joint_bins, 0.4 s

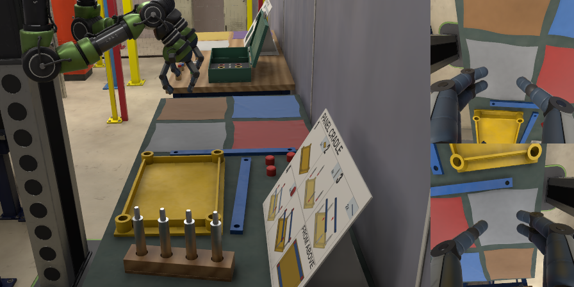R joints -25 -13 125 -16 -75 -156, 410 -98 212, 0 0 -100, -100 0 0, 44, tips 0 -31 146, 12 30 147, -12 30 147. L joints -25 -13 125 -16 -75 -156, 409 102 211, 0 0 -100, 100 0 0, 43, tips 0 31 145, 12 -30 146, -12 -30 146. Torso joints 814. Base. Camera 618 -1574 668, -7 91 -40, 100 5 -4

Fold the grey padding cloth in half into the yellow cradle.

128 127 125 127 132 129 88 128 128 128 128 128 128 128 128 128 128 127 125 128 132 129 88 128 128 128 128 128 128 128 128 128 100 128 128 128
